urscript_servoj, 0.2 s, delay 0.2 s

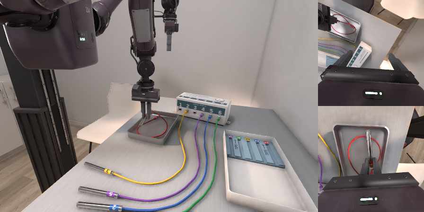R joints 103 6 -124 109 -55 3 111, 356 -3 70, -1 0 -100, -98 19 1, 11. L joints -29 140 42 110 -74 39 146, 450 245 344, 0 0 -100, 0 100 0, 110. Torso joints 760. Camera 436 -639 366, -4 93 -36, 100 4 1
servoj([1.7978, 0.1016, -2.1658, 1.9036, -0.9627, 0.0448, 1.9353]) # right
rq_move(230) # right
servoj([-0.5065, 2.4419, 0.7310, 1.9181, -1.2892, 0.6844, 2.5503]) # left
rq_move(0) # left
set_torso([0.760])

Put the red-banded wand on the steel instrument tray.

servoj([1.7002, 0.0415, -2.2344, 1.7924, -0.9028, -0.0096, 1.8721]) # right
rq_move(254) # right
servoj([-0.5046, 2.4424, 0.7318, 1.9179, -1.2908, 0.6869, 2.5498]) # left
set_torso([0.759])
